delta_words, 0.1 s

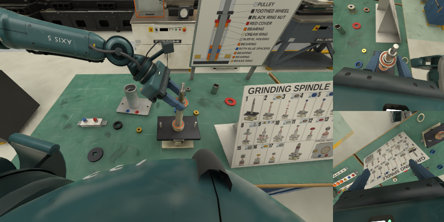R 388 110 188, 0 100 0, -97 0 26, 110. L 44 282 280, 74 67 -11, -15 0 -99, 46. Base. Head 15 50. Camera 502, 0 77 64, 100 0 0

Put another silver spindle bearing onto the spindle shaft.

R right 0 L down 42 away 1 tipaway 0 close 10 B500500500
